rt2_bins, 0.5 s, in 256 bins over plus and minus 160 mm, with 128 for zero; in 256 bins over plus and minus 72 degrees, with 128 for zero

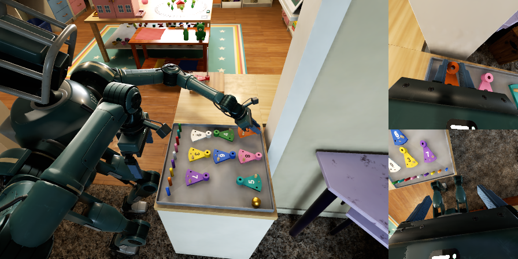R 332 -120 318, 0 0 -100, 0 -100 0, 110. L 727 237 70, 70 0 -71, 0 -100 0, 27. Base. Camera 527 -451 801, -9 67 -74, 99 9 -4

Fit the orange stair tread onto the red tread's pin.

0 128 128 128 128 128 128 0 92 181 173 128 128 139 252 128 128 128
